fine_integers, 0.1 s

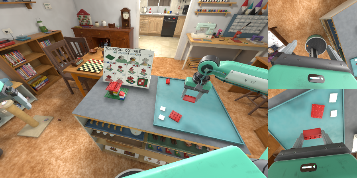R 432 -417 140, 0 0 -100, 58 81 -1, 63. L 416 378 264, -1 0 -100, 39 -92 -1, 110. Base. Camera 134 -19 560, 71 -16 -68, -22 -98 0
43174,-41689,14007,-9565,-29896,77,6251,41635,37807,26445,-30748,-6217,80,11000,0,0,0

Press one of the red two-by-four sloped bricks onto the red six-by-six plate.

46392,-36597,14812,-12008,-28990,6,5262,41631,37833,26475,-30762,-6221,88,11000,-1,-2,-5
